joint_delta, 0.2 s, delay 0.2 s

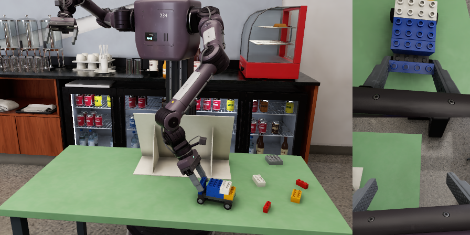R joints 90 128 -61 136 -66 28 -95, 346 -394 545, 60 28 -75, 46 -89 4, 110. L joints 62 26 -113 54 -69 -26 45, 457 363 60, -6 54 -84, 99 11 0, 63. Torso joints 859. Base. Camera 1429 721 633, -86 -42 -29, -44 90 1

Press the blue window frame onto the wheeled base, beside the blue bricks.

R501503500500500502498500 L499499500498501499500515 B500500500
